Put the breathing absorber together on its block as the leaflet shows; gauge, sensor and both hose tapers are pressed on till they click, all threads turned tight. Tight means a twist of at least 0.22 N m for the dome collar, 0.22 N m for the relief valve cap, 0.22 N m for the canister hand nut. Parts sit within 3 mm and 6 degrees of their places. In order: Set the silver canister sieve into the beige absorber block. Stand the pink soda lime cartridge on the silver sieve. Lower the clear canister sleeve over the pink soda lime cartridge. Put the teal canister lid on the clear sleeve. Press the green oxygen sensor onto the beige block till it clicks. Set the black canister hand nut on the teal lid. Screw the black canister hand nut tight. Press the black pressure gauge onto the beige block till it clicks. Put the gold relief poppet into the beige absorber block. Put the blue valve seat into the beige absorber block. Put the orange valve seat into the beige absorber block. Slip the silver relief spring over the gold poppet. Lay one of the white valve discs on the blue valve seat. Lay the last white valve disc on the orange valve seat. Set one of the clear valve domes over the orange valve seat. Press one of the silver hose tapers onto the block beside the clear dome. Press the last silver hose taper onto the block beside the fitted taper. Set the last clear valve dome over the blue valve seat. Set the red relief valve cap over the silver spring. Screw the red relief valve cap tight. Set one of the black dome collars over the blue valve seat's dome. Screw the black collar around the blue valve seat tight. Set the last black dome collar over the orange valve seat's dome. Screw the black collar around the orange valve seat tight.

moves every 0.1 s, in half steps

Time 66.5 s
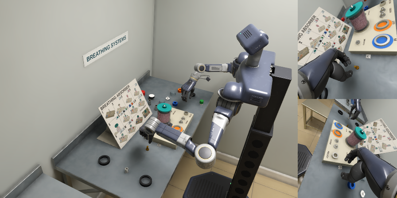C534 R580745616500600500426500432039t515520624i524574625m507574626r490540566l479539560e674701655 L509752513500600500523500403020t515470624i524436625m506436625r490460566l479461559e570703436

R583540569502462501500e560500476
R583540569502464499500e548494481
R583540569502464499500e537496483
R580540566500464500500e528496487
R577538563500466500500
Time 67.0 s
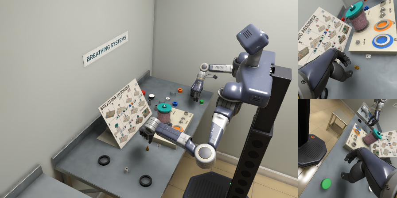C534 R604757636499600499456499410039t515520624i524574625m506574626r490540566l479539560e688701648 L509752513500600500523500403020t515470624i524436625m506436625r490460566l479461559e570703436

R565532554502470499500
R548522539502478499500
R529512524501488498500
hold
R502500501502498501500
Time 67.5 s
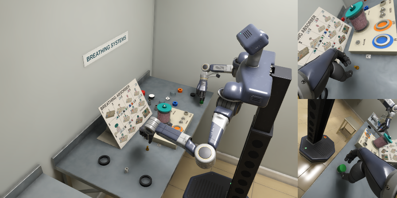C534 R615763646500600499471499404039t515520624i524574625m506574626r490540566l479539560e690700647 L509752513500600500523500403020t515470624i524436625m506436625r490460566l479461559e570703437

hold
hold
R502514499
R504528499t500504500i500496500m500495500
R504532499t500505500e494508498
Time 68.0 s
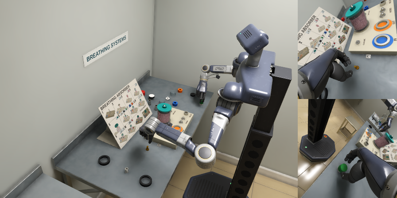C534 R615766646500600500472500404038t515520624i524573625m506573626r490540566l479539560e690702647 L509752513500600500523500403020t515470624i524436625m506436625r490460566l479461559e570703437

R502528499i500496500m500494499
R501516498t500504500i500496500m500494499
Rt500503500i500496500m500495500
Rt500503500i500496500m500496500
Rt500498500i500496500m500501500
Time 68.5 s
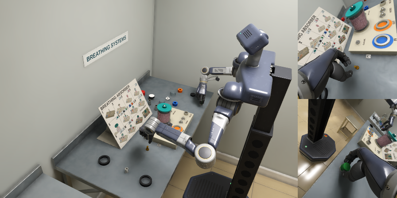C534 R615770645500600500472500404026t515525624i524566625m507566626r490540566l479539560e689703647 L509752513500600500523500403020t515470624i524436625m506436625r490460566l479461559e570703437

Ri500496500
Ri500495500
Rt500501500i499500500m500499500
Rt500508499i499498499m500496499r500500499l500500499
R502498501t501512498i499497499m500495499r500500497l501500497
